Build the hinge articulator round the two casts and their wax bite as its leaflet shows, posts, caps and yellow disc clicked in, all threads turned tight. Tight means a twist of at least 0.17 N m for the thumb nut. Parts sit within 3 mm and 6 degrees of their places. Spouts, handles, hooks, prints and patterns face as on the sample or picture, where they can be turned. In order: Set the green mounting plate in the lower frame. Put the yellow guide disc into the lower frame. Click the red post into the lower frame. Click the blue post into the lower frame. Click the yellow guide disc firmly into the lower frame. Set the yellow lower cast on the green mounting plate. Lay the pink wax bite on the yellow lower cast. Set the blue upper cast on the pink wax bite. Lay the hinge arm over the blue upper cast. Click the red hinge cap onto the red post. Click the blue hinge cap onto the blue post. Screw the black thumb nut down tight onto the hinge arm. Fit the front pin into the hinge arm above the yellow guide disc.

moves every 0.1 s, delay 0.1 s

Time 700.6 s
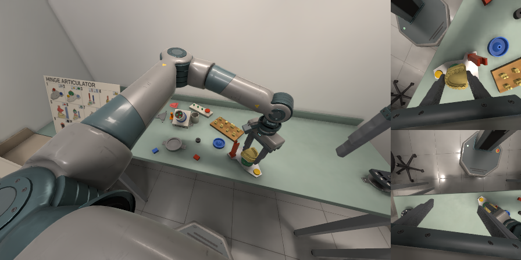C547 R604569286500600500410500543128e643493211 L560629326500600501458500591060e483545358 E525547

hold
L499499500
hold
hold
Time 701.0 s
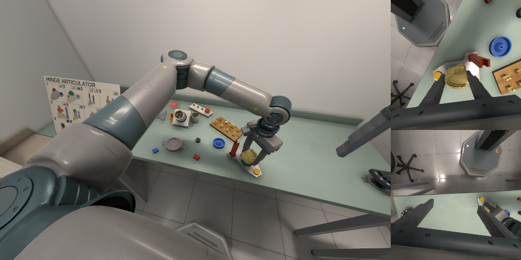C547 R604569286500600500410500543128e643493211 L560630326500600500458500591060e483545359 E525547

hold
hold
L498498500
L497498500
Le499496500
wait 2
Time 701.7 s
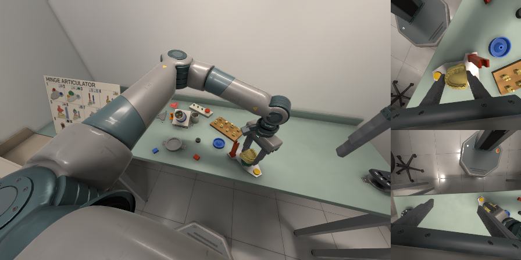C547 R604569286500600500410500543128e643493211 L559629326500600500458500591060e483544359 E525547

hold
hold
L500503499
L500508499
L500511499
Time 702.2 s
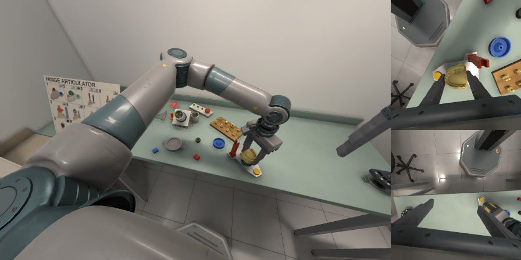C547 R604569286500600500410500543128e643493211 L560630326500600500458500591060e483545359 E525547

L500511499
L499509499
L499507499
L499504500
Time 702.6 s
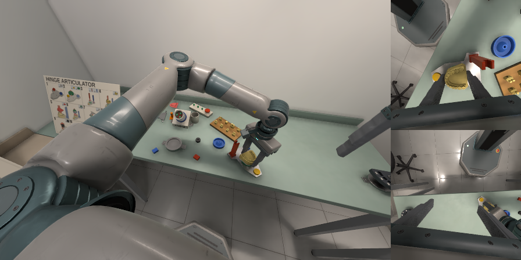C547 R604569286500600500410500543128e643493211 L560634326500600500458500591060e484547358 E525547

hold
hold
L499499499
L499499499500500500512
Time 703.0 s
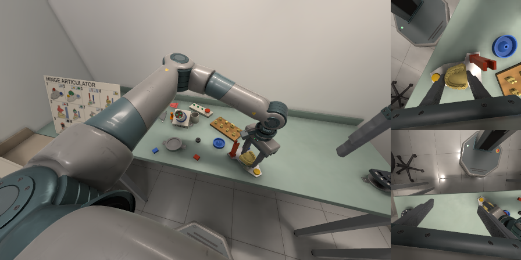C547 R604569286500600500410500543128e643493211 L560635326500600500458500591060e484547359 E525547

hold
hold
hold
L498497500
L498490500
